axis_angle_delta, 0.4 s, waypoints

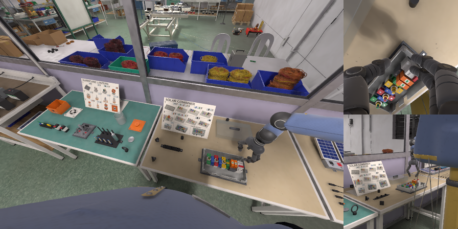R 548 -404 113, -2 0 -100, -80 -60 1, 45, tips 0 -34 176, 15 33 178, -15 33 178. Base. Camera 131 10 906, 62 16 -77, 24 -97 -1

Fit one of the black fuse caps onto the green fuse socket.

position: 4.5 -8.7 -0.8; rotation: 0.01 -0.03 1.00 30.2; gripper: 4.5; thumb: 0.0 0.0 0.0; index: 0.0 0.0 0.0; middle: 0.0 0.0 0.0
base: 0.0 0.0 0.0
